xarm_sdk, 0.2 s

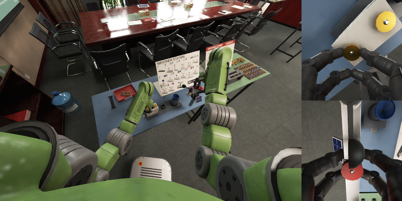R 596 -287 273, -1 0 -100, 86 51 -1, 16, tips 18 -15 145, 18 17 145, -18 17 145, -18 -16 145. L 486 74 115, -1 0 -100, -27 -96 0, 21, tips 19 18 147, 18 -19 147, -18 -7 143, -18 6 143. Base. Camera 106 6 812, 56 6 -83, 10 -99 0
right.set_servo_cartesian([595.7, -287.3, 273.1, -179.6, -0.2, 120.4])
right.set_gripper_position(110)
right.move_thumb(18.2, -15.4, 145.3)
right.move_index(18.4, 17.0, 145.1)
right.move_middle(-18.4, 16.8, 145.2)
right.move_ring(-18.4, -15.6, 145.1)
left.set_servo_cartesian([485.6, 73.9, 115.4, 179.9, 0.4, -15.9])
left.set_gripper_position(141)
left.move_thumb(18.6, 18.2, 147.3)
left.move_index(18.4, -18.7, 147.0)
left.move_middle(-18.4, -6.7, 142.5)
left.move_ring(-18.4, 5.7, 142.6)
base.move(0.0, 0.0, 0.0)

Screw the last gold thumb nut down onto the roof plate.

right.set_servo_cartesian([595.7, -287.0, 274.4, -179.6, -0.1, 120.4])
right.set_gripper_position(12)
right.move_thumb(18.1, 21.8, 120.3)
right.move_index(17.4, -36.0, 98.2)
right.move_middle(-19.4, -35.2, 103.2)
right.move_ring(-19.4, 35.3, 100.1)
left.set_servo_cartesian([485.7, 76.6, 115.5, 180.1, 0.1, -22.8])
left.set_gripper_position(154)
left.move_thumb(18.6, 19.7, 147.2)
left.move_index(18.4, -20.2, 146.9)
left.move_middle(-18.4, -7.4, 142.3)
left.move_ring(-18.4, 7.3, 142.5)
